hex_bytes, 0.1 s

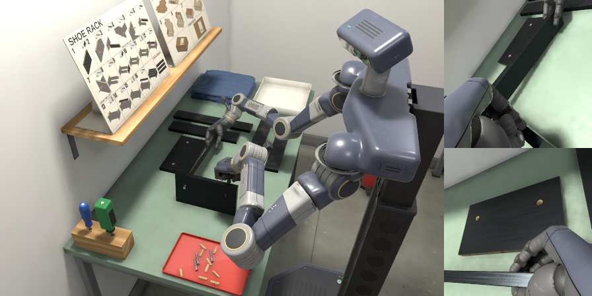R -36 1048 1346, -11 44 -89, -84 44 32, 11, tips 6 35 122, 19 57 123, 4 66 127, -12 73 121, -22 74 109. L 33 946 1009, 0 100 2, 66 2 -75, 0, tips 21 -44 80, 16 -55 126, 6 -44 74, -9 -40 66, -22 -39 60. Base. Camera 1093, 0 62 79, 100 0 0

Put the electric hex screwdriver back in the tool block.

80F7F67FA79A811762FFF8008008008008008008008008008008008008008008008047FD800800800800FFF8008008008018117FF8008008008008008008008008008007FD7FD
